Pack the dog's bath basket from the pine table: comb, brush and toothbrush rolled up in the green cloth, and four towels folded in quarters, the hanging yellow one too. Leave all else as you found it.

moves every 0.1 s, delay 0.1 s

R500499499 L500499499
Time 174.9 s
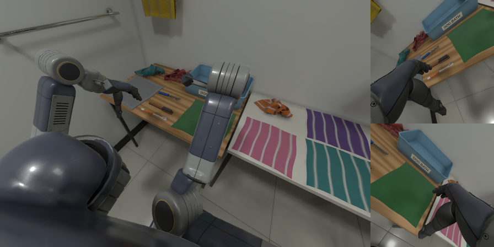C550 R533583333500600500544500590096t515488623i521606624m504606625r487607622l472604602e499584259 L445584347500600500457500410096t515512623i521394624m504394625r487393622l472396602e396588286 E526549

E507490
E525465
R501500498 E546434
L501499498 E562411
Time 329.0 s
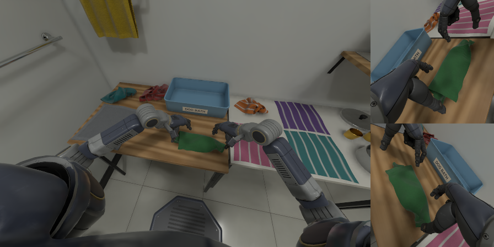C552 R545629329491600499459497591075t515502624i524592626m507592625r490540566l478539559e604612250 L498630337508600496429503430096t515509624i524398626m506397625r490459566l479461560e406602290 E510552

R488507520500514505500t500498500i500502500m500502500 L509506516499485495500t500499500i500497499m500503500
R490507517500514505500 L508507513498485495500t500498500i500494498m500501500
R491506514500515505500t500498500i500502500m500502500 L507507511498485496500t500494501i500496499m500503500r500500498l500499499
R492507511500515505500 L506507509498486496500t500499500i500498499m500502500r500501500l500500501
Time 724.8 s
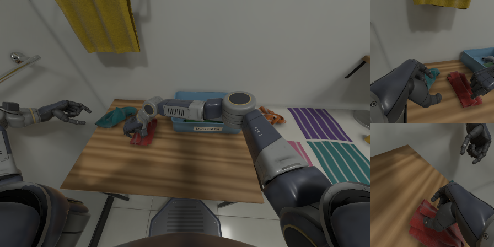C552 R441632334493600500400493500029t515516624i515577625m506544574r490540566l479539559e544567317 L390603342568573508497513401028t516483624i515423626m506457574r490460566l479461560e389599250 E500552

hold
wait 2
R501498499 L502499499
hold
hold
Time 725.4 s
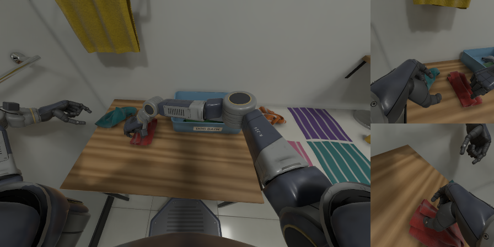C552 R441632334493600500400493500029t515516624i515577625m506544574r490540566l479539559e544567317 L390603342568573508497513401028t516483624i515423626m506457574r490460566l479461560e389599250 E500552

hold
R500504499
R499509499
R499511499
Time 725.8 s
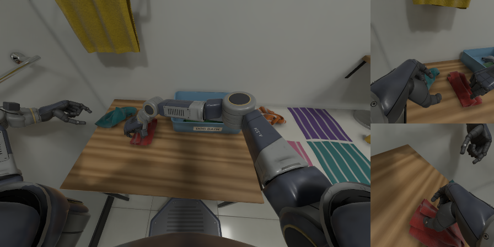C552 R440633334493600500400493501029t515516624i515577625m506544574r490540566l479539559e544567317 L390603342568573508497513401028t516483624i515423626m506457574r490460566l479461560e389599250 E500552

R499510500
R499510500
R499510499
R499509499
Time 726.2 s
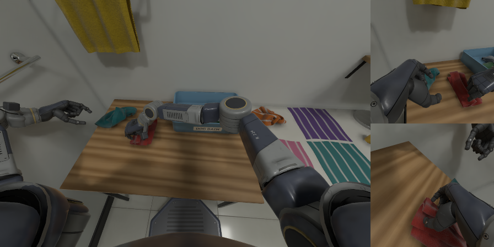C552 R440638334493600500400493500029t515516624i515577625m506544574r490540566l479539559e542571316 L390603342568573508497513401028t516483624i515423626m506457574r490460566l479461560e389599250 E500552

R500507499
R501506499
R502505499
R501503499
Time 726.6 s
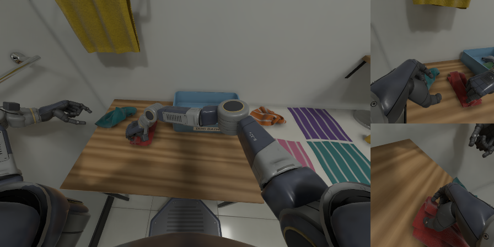C552 R439642334493600500400493501029t515516624i515577625m506544574r490540566l479539559e541573315 L390603342568573508497513401028t516483624i515423626m506457574r490460566l479461560e389599250 E500552

Re497497500
hold
Rt500503500i500498500
Rt500505500i500496500m500500499r500500499
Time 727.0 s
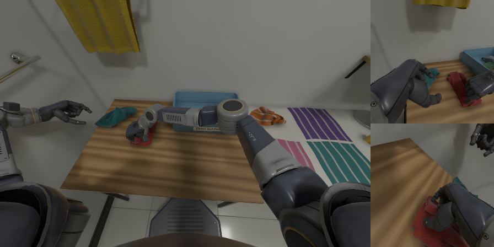C552 R439643334493600500400493501029t515516624i515577625m506544574r490540566l479539559e541573315 L390604342568573508497513401028t516483624i515423626m506457574r490460566l479461560e389599250 E500552

Rt500502500i500498500m501500500
Rt500504500i500497500m500500499
Rt501508499i501492499m500500497r500501498l500500498
Rt501513498i501488498r500500497
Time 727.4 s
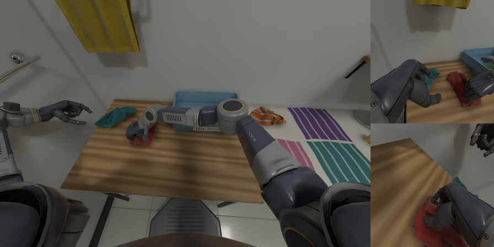C552 R439643334493600500400493501023t515520624i515573625m506544574r490540566l479539559e541573315 L390604342568573508497513401028t516483624i515423626m506457574r490460566l479461560e389599250 E500552

Rt501512498i501489498m500500497l501500497
Rt500510498i500491498m500500497r500500497
Rt500507499i500494499m500500497r500500497l501501498
Rt500505499i500495499m500500497r500500497l500500498
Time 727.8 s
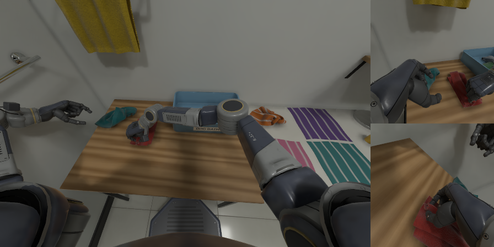C552 R439643334493600500400493501003t516534622i516561623m506543569r491540562l480539556e541573315 L390604342568573508497513401028t516483624i515423626m506457574r490460566l479461560e389599250 E500552

Rt500505499i500495499m500500497r500500497l500500498
R500499499t501505499i501495499m500500497l500500498
Ri501495499m500500497r499501497l500501498
Rt501505499i501495499m500501498l500501498
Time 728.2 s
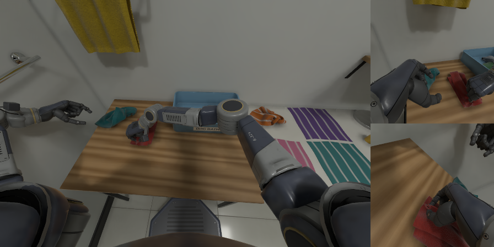C552 R439643334493600500400493501000t516537622i516557623m507543565r491540559l479540553e541573315 L390604342568573508497513401028t516483624i515423626m506457574r490460566l479461560e389599250 E500552

Rm500501498
Rt500506499i500495499m500501499r500501499l500501499
Rr500502499
Rt501507498i501494498l500501499
Rt501507498i501493498
Rr500501499
hold
R500499499t501508498i501493498
hold
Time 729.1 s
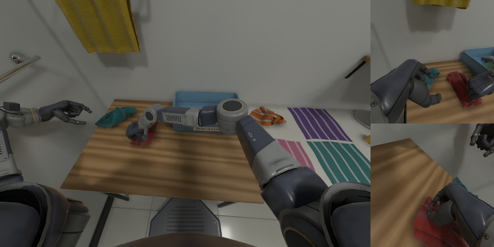C552 R439643334493600500400493501000t515538623i516556623m507545563r490543556l478542551e540573315 L390604342568573508497513401028t516483624i515423626m506457574r490460566l479461560e389599250 E500552

hold
Rt501508497i501492497
Rt501509497
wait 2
R505491499500501502500
R508482499500502503500
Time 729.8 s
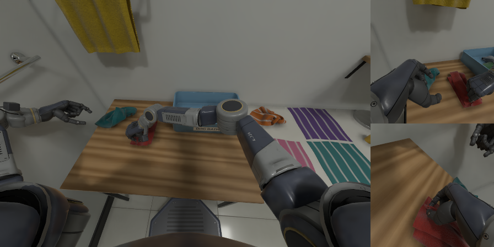C552 R439642334493600500400493501000t515538623i516556624m507545563r490543556l478542551e540573315 L390604342568573508497513401028t516483624i515423626m506457574r490460566l479461560e389599250 E500552

R509478500500503503500
R508478499500502503500
R507477500500502503500
R507477500500503503500
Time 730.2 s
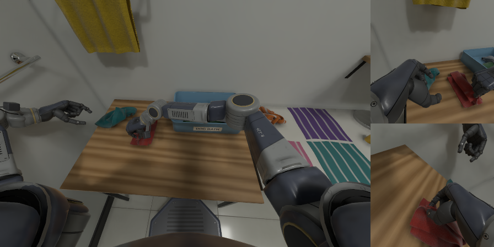C552 R442633334488599501401488504000t515538623i516556624m507545563r490543556l478542551e547569317 L390604342568573508497513401028t516483624i515423626m506457574r490460566l479461560e389599250 E500552

R507476500501505504500e514483503
R507476500501507505500e513478503
R507476501501508506500
R507476501502508506500
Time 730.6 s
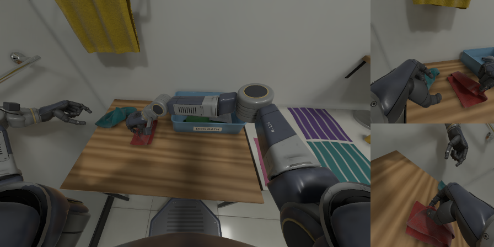C552 R444623335482598503403482513000t515538623i516556624m507545563r490543556l478542551e553561318 L390604342568573508497513401028t516483624i515423626m506457574r490460566l479461560e389599250 E500552

R506475501502508506500
R505475501501508506500
R506476502501508505500e507470497
R506475502502508505500e505470496
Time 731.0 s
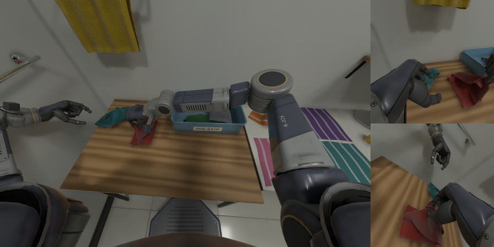C552 R446612336474596508407472524000t514539623i516557624m507545563r490543556l478542551e559551318 L390603342568573508497513401028t516483624i515423626m506457574r490460566l479461560e389599250 E500552

R506475502502508506500e507477496
R505475501501508506500e508487497
R505475501501508506500
R505476502501508506500
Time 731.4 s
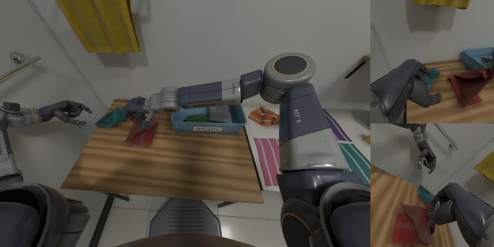C552 R448601338467593514413464533000t514539623i516557624m507545563r490543556l478542551e562541316 L390604342568573508497513401028t516483624i515423626m506457574r490460566l479461560e389599250 E500552

R504476503502508506500
R504476502502509506500
R504476501502510506500e507508500
R504476501502510505500e504505500
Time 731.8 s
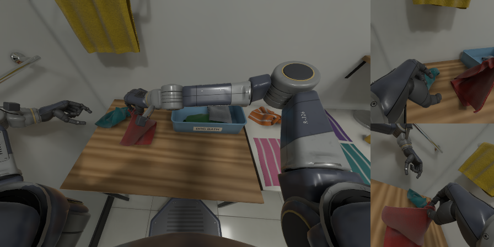C552 R449591340461590521422456544000t514539623i516557624m507545563r490543556l478542551e568545316 L390604342568573508497513401028t516483624i515423626m506457574r490460566l479461560e389599250 E500552

R504476502503510505500e502508501
R504477502503510506500e500508501
R504478501503510506500
R504477501503510506500
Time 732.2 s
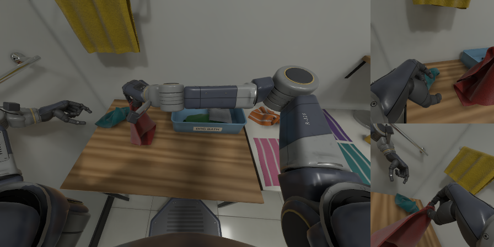C552 R451580341458585531433448553000t514539623i516557624m507545563r490543556l478542551e569548317 L390604342568573508497513401028t516483624i515423626m506457574r490460566l479461560e389599250 E500552

R503476502503510506500
R503477501503510506500
R503478501503511505500e490496501
R503478501502511505500e489494501
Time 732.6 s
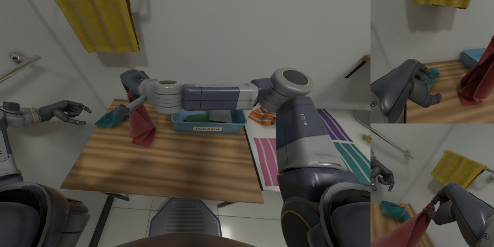C552 R452570343456580541447440560000t513539623i516557624m507545563r490543556l478542551e567549317 L390603342568573508497513401028t516483624i515423626m506457574r490460566l479461560e389599250 E500552

R502477501503510506500e489495501
R502477501503510506500e488495501
R503478502503510506500e488496501
R503478502503510505500e486494500
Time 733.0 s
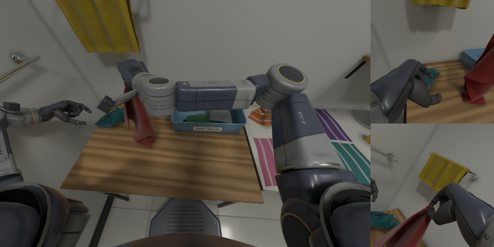C552 R452560344456574551462434565000t513539623i516557624m507545563r490543556l478542551e563547317 L390604342568573508497513401028t516483624i515423626m506457574r490460566l479461560e389599250 E500552

R502478502503511505500e484493500
R501479501503510505500e483492499
R501487500501506504500
R502495499
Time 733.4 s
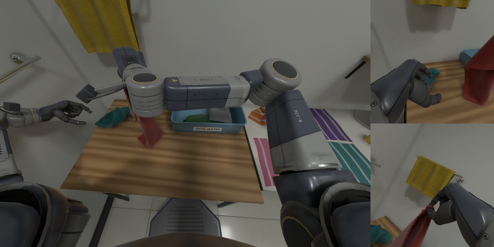C552 R453551346459569560477429567000t513539623i516557624m507545563r490543556l478542551e557544317 L390604342568573508497513401028t516483624i515423626m506457574r490460566l479461560e389599250 E500552

hold
R501500499501500500500
hold
hold
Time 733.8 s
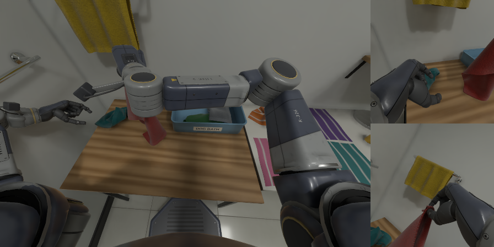C552 R453551346459569560478429567000t513539623i516557624m507545563r490543556l478542551e556544317 L390603342568573508497513401028t516483624i515423626m506457574r490460566l479461560e389599250 E500552

hold
hold
R502499499
R502500499
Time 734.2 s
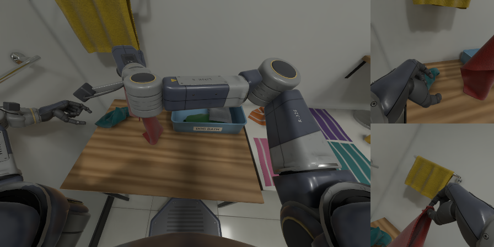C552 R453551346459569560478429567000t513539623i516557624m507545563r490543556l478542551e556544317 L390604342568573508497513401028t516483624i515423626m506457574r490460566l479461560e389599250 E500552

hold
hold
hold
hold
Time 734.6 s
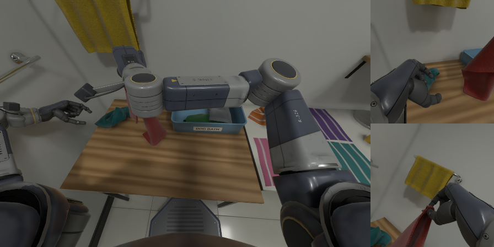C552 R453551346459569560478429567000t513539623i516557624m507545563r490543556l478542551e556544317 L390604342568573508497513401028t516483624i515423626m506457574r490460566l479461560e389599250 E500552

hold
hold
hold
hold
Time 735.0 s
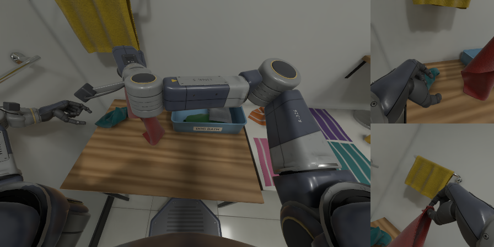C552 R453551346459569560478429567000t513539623i516557624m507545563r490543556l478542551e556544317 L390604342568573508497513401028t516483624i515423626m506457574r490460566l479461560e389599250 E500552

hold
hold
hold
hold
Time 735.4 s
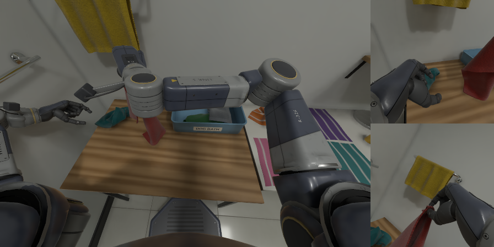C552 R453551346459569560478429567000t513539623i516557624m507545563r490543556l478542551e556544317 L390604342568573508497513401028t516483624i515423626m506457574r490460566l479461560e389599250 E500552

hold
hold
hold
hold
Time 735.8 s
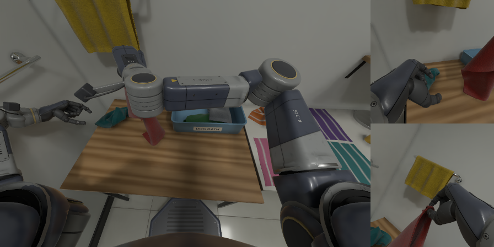C552 R453551346459569560478429567000t513539623i516557624m507545563r490543556l478542551e556544317 L390604342568573508497513401028t516483624i515423626m506457574r490460566l479461560e389599250 E500552

hold
hold
hold
hold
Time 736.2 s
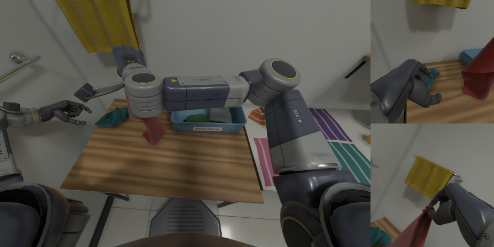C552 R453551346459569560478429567000t513539623i516557624m507545563r490543556l478542551e556544317 L390604342568573508497513401028t516483624i515423626m506457574r490460566l479461560e389599250 E500552

hold
hold
hold
hold
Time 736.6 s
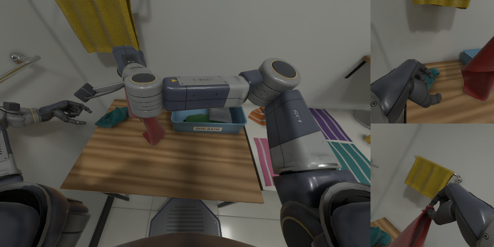C552 R453551346459569560478429567000t513539623i516557624m507545563r490543556l478542551e556544317 L390604342568573508497513401028t516483624i515423626m506457574r490460566l479461560e389599250 E500552

hold
hold
hold
hold
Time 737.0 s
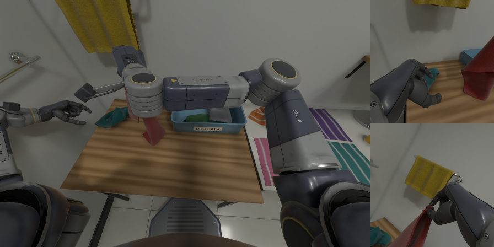C552 R453551346459569560478429567000t513539623i516557624m507545563r490543556l478542551e556544317 L390604342568573508497513401028t516483624i515423626m506457574r490460566l479461560e389599250 E500552

hold
hold
hold
hold
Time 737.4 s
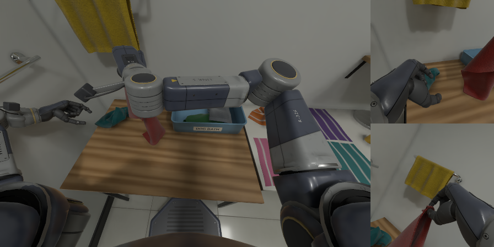C552 R453551346459569560478429567000t513539623i516557624m507545563r490543556l478542551e556544317 L390604342568573508497513401028t516483624i515423626m506457574r490460566l479461560e389599250 E500552

hold
hold
hold
hold
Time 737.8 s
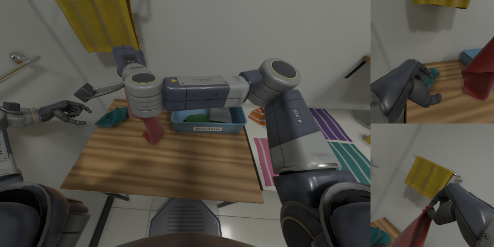C552 R453551346459569560478429567000t513539623i516557624m507545563r490543556l478542551e556544317 L390604342568573508497513401028t516483624i515423626m506457574r490460566l479461560e389599250 E500552

hold
hold
hold
hold
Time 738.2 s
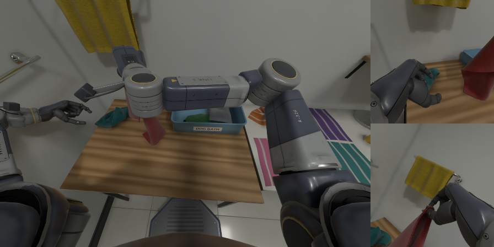C552 R453551346459569560478429567000t513539623i516557624m507545563r490543556l478542551e556544317 L390604342568573508497513401028t516483624i515423626m506457574r490460566l479461560e389599250 E500552

hold
hold
hold
hold
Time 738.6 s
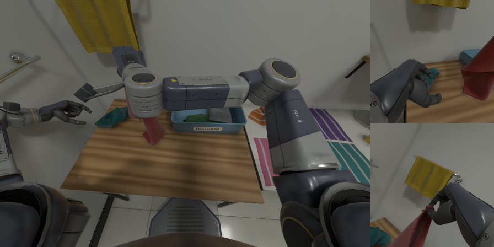C552 R453551346459569560478429567000t513539623i516557624m507545563r490543556l478542551e556544317 L390604342568573508497513401028t516483624i515423626m506457574r490460566l479461560e389599250 E500552

hold
hold
hold
hold
R506501495498498499500 L504500498499498502500
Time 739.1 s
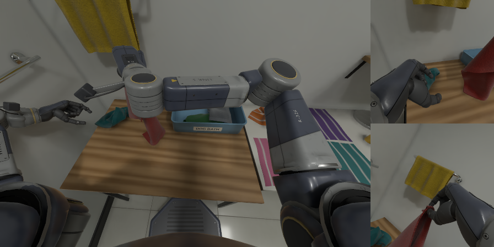C552 R453551346459569560478429567000t513539623i516557624m507545563r490543556l478542551e556544317 L390604342568573508497513401028t516483624i515423626m506457574r490460566l479461560e389599250 E500552

R511503493497496498500 L507500498499495504500
R514505492496496498500 L509501499500495505500
R514506491496495498500 L509502499500495505500
R514507491496495498500 L510503499499495505500
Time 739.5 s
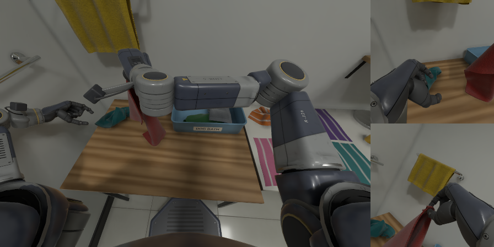C552 R457553343458573554473433569000t513539623i516557624m507545563r490543556l478542551e561545317 L392604342563577511502512401028t516483624i515423626m506457574r490460566l479461560e390601248 E500552

R515509492496496497500e519501498 L511504499499495505500i500501500e504505491
R515509492496495497500e520502497 L511504499500495504500
R516509491496495498500e521503496 L512505498500495504500
R517511490496496497500e521503496 L514505499499494505500
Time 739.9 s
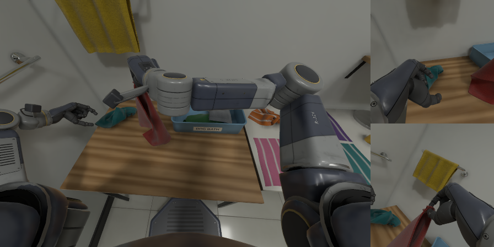C552 R463558340457577547465438570000t513539623i516556624m507545563r490543556l478542551e570546316 L396607342557581515509512401028t516483624i515424626m506457574r490460566l479461560e392604244 E500552

R519513490496496496500e521503495 L516507499498493506500t499499500
R520515489495495496500e522503493 L517509499498492507500
R520517489495495495500 L520511498497492506500
R521518489495496495500 L521511498497493506500
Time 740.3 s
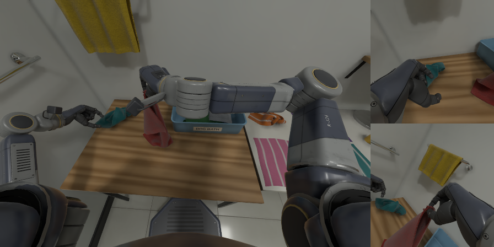C552 R471564335459583538457445571000t513539623i516556624m507545563r490543556l478542551e579547314 L403611342547586518519510402027t515483624i515424626m506457574r490460566l479461560e396608241 E500552

R522518488495496495500i501492498 L521512498498493506500i500501500
R521519488496495495500 L522513498498492506500
R521519489496495496500 L522513498498492506500
R520518489495496496500t503510497i502491497e522503488 L522512498498493507500e509508500
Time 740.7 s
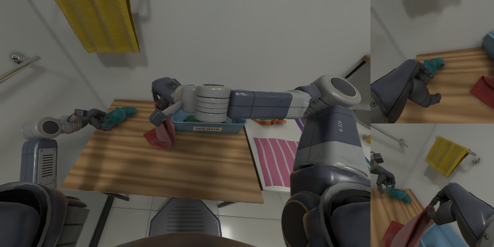C552 R480573330463588530448453571000t514538623i516556624m507545563r490543556l478542551e589550310 L411617342537591520530509405027t515482624i515424626m506457574r490460566l479461560e401613239 E500552

R519517489495496495500e520499488 L521512498497493506500i500501500e508506502
R518515490496496495500e518501488 L519511498497494505500t500499500
R516515491497497496500e518503489 L519510498497495504500i500501500
R515515491498497496500 L519509498497495504500
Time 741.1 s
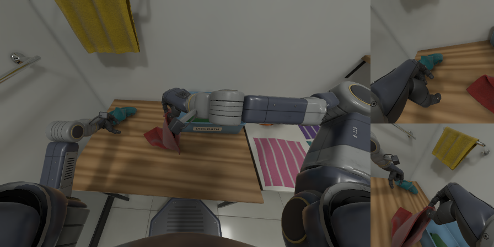C552 R488580326467592522441461571000t514538624i517555624m507545563r490543556l478542551e598551305 L420622341527594519538508408026t515482624i515425626m506457574r490460566l479461560e405616240 E500552

R515514491498497496500 L518509497497494504500t500499500
R515513491497497496500 L518509497497494504500
R514513492497496496500 L518509496497495504500
R513512492497496496500 L518509496497495504500
